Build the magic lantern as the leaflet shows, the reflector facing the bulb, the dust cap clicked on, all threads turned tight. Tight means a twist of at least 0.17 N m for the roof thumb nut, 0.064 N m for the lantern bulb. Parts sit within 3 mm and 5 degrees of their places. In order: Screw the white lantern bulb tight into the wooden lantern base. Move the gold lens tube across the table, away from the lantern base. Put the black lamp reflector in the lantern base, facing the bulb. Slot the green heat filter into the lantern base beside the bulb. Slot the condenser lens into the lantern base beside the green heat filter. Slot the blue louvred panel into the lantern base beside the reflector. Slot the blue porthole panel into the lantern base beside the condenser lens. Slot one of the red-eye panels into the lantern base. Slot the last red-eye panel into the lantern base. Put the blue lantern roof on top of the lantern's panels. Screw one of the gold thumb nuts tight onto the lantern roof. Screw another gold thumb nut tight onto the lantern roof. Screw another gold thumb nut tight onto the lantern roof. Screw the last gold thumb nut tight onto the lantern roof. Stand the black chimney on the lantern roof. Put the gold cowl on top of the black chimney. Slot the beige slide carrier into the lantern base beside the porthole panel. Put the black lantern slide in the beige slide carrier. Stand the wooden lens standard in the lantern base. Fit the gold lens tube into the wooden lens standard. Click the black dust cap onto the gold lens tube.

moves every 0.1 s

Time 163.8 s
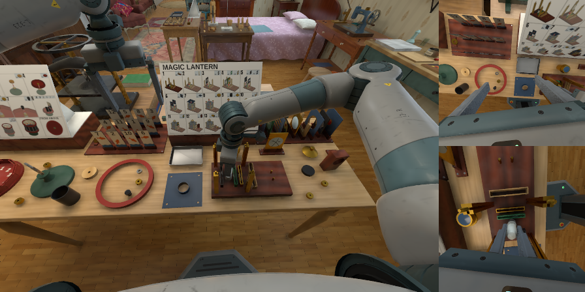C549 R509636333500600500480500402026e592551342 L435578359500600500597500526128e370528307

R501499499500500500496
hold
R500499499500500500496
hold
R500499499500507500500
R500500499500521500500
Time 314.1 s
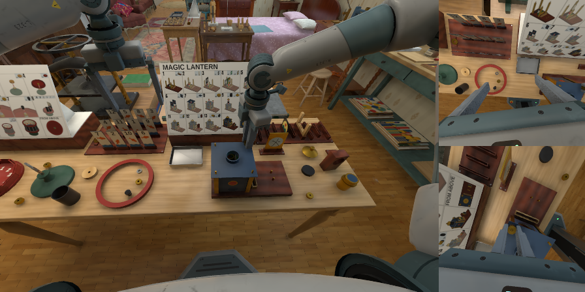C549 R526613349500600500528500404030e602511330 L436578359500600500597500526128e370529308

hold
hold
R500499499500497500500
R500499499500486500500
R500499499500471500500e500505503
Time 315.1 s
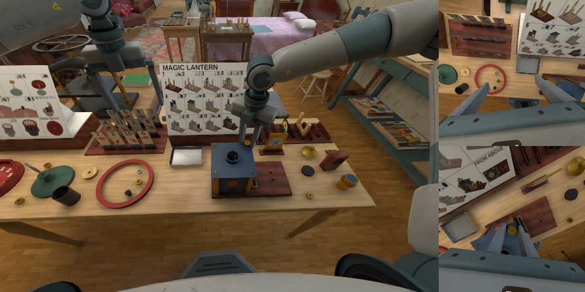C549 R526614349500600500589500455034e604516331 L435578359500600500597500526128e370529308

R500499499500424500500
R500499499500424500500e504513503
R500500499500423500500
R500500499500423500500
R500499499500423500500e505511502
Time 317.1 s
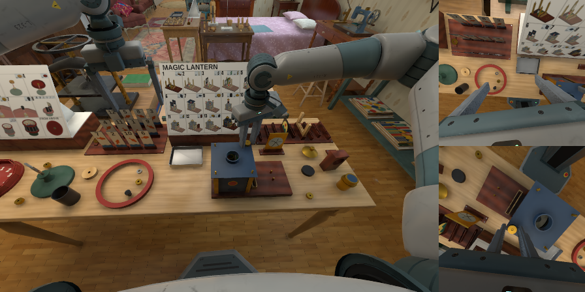C549 R526613349500600500415500448034e609531333 L436578359500600500597500526128e370529308

R500499499500444500500
R500499499500463500500
hold
R500499499500492500500
R500499499500497500466
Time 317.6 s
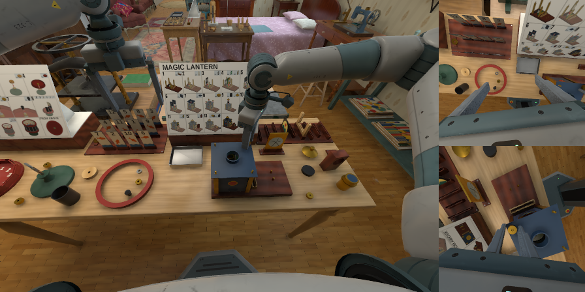C549 R526613349500600500451500413034e609533333 L435578359500600500597500526128e370529308

hold
hold
hold
R501500500501503500500
R501500500501514500500
R501500500501529500500
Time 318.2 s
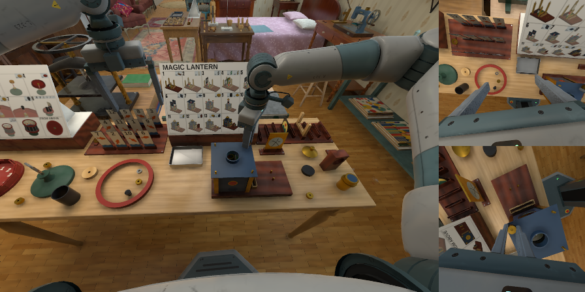C549 R526613349500600500449499414022e609533333 L435578359500600500597500526128e370529308

R501500500501548500500e498495500
R501500500500562499500
R501500500500571499500
R501500500500575499500e497491500
R501500500500577500500
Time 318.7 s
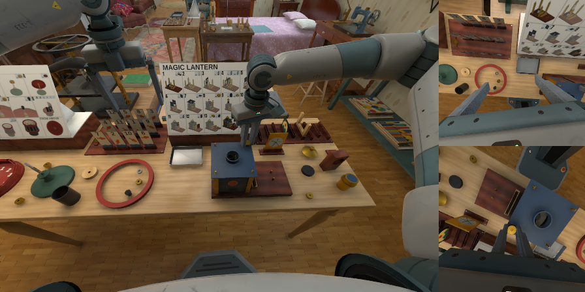C549 R526613349500600500403500475022e608531333 L435578359500600500597500526128e370529308

R501500499501577500500
R501500499501577500500e498492499
R501500499500577500500
R500500500500577500500
R500500500500577500500e495491500
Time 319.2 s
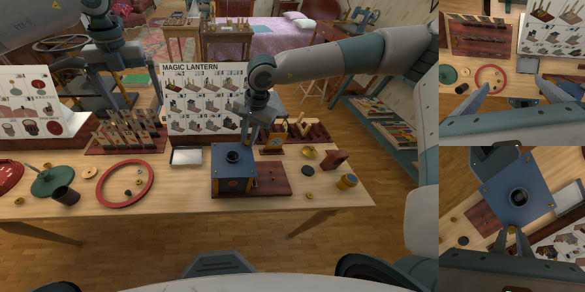C549 R526613349500600500430500571022e608527333 L435578359500600500597500526128e370529308

R500500500500577500500
R500500500500577500500
R500500500500576500500e495491500
R500500500500576500500
R500500500500576500500
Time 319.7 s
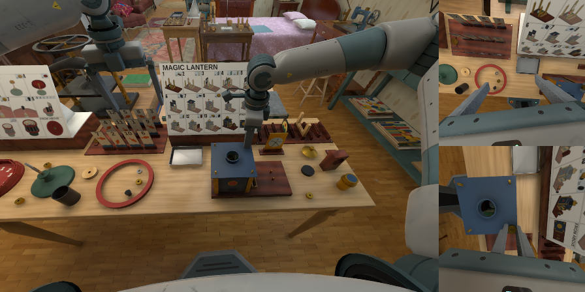C549 R526614349500600500526500597022e607524332 L435578359500600500597500526128e370529308

R500500500500577500500e494489499
R500500500500577500500
R500500500500577500500
R500500500500577500500
R500500500500576500500e493489499
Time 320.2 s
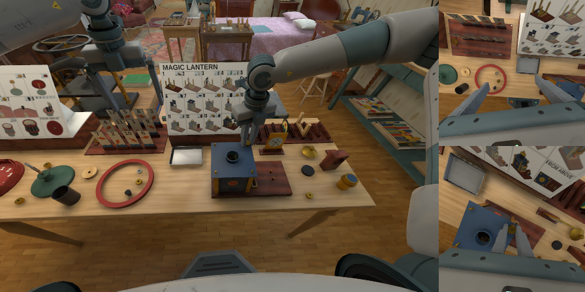C549 R526613349500600500596500526022e605519332 L435578359500600500597500526128e370529308

R500500500500576500500
R501500500500576499500
R501500500500577499500
R501500500500575499500e491486499
R501500500500568499500
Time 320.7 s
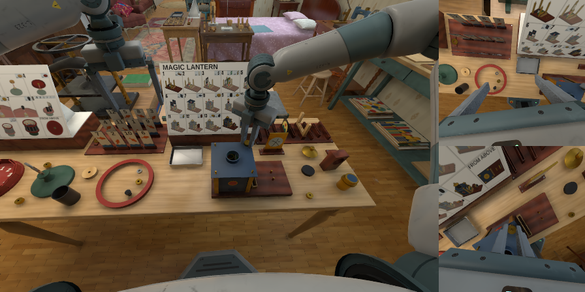C549 R526613349500600500572500430022e604515331 L435578359500600500597500526128e370529308

R501500500500556499500
R501500500500537499500
R501499500500520500500
hold
hold
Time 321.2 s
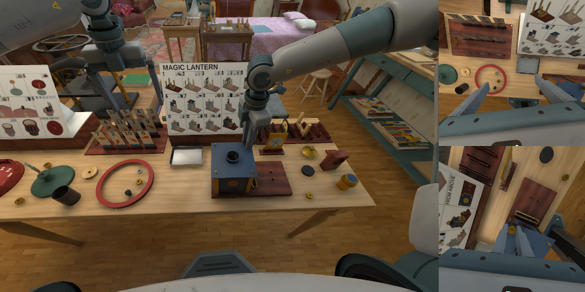C549 R526613349500600500528500404022e602511330 L436578359500600500597500526128e370529308

hold
hold
R501499500500500500512
hold
hold
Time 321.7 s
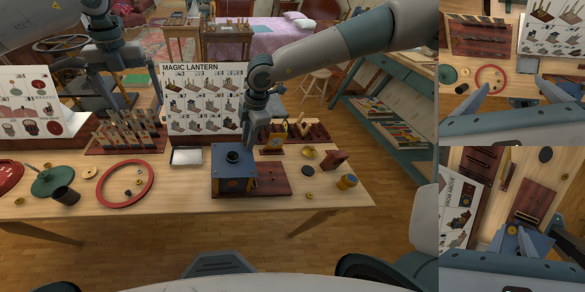C549 R526613349500600500527500404034e602511330 L435578359500600500597500526128e370529308

hold
R500499499500497500500
R500499499501486500500
R500500499501471500500
R500500499500453500500e502509503
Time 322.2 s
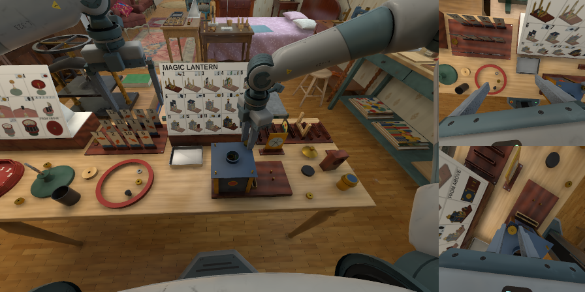C549 R526613349500600500544500410034e602512330 L435578359500600500597500526128e370529308

R501500499500439500500
R501499499500430500500
R501499499500426500500
R500499498500424500500e504515504
R500499499500423500500
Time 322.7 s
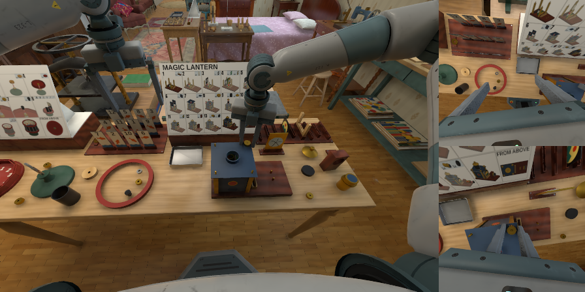C549 R526613349500600500599500484034e604517331 L435578359500600500597500526128e370529308

R500499499500423500500e503512503
R500500499500423500500
R500500499500424500500e504510502
R501499499500424500500
R501499499500424500500
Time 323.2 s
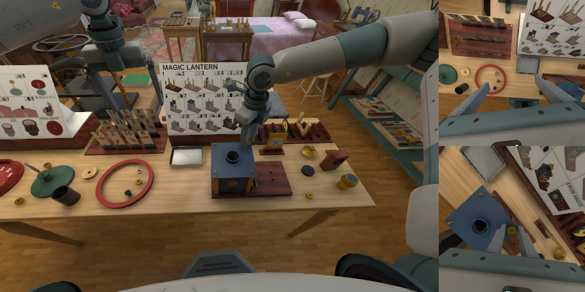C549 R526614349500600500564500577034e606521332 L435578359500600500597500526128e370529308

R500499499500424500500e504511502
R500500499500423500500
R500500499500423500500
R500499499500423500500e502511502
R501499499500424500500
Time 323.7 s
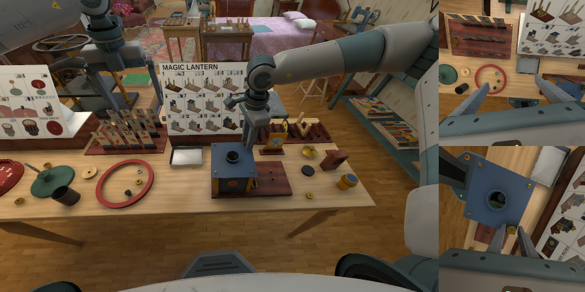C549 R526613349500600500465500594034e607526332 L435578359500600500597500526128e370529308

R501499499500424500500e500509502
R500499499500424500500
R500499499500424500500
R500499499500423500500e500509502
R501500499500423499500
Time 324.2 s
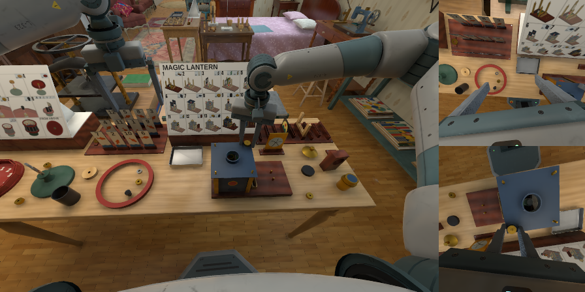C549 R526614349500600500402500518034e608529333 L435578359500600500597500526128e370529308

R500499499500423500500
R500499499500424500500e500508502
R501500499500425500500
R500499499500433500500
R500499499500444500500
